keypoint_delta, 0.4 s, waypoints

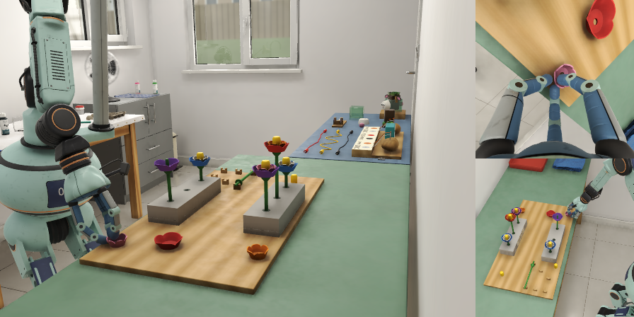R -281 376 868, 39 90 -21, -1 -22 -98, 10, tips 0 -13 147, 11 7 146, -11 6 147. Base. Camera 406, -1 25 97, 100 3 0

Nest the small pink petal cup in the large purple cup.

R501503498499498490500502509t500508500i496497500m508496500 B500500500
